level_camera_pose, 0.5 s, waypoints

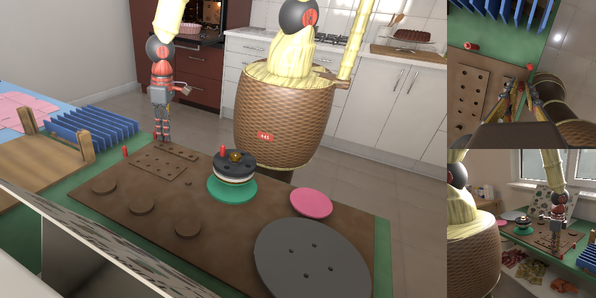R -170 438 782, 0 100 0, 15 0 99, 19. Camera 483, 4 53 85, 100 -7 0
R458610446500600500515500599019

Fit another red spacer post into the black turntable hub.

R458609445500600500515500599007
